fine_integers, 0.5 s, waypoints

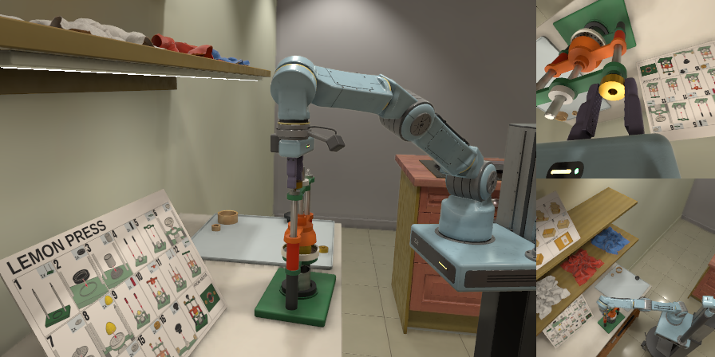R 631 357 304, -1 1 -100, 43 90 1, 29. Base. Camera 733 1178 495, -6 -97 -22, -100 6 1
63145,35717,30421,-6892,-30562,-122,2899,0,0,0

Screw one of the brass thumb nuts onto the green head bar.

64000,34465,30360,-21568,-22751,-5,2325,-4,0,1
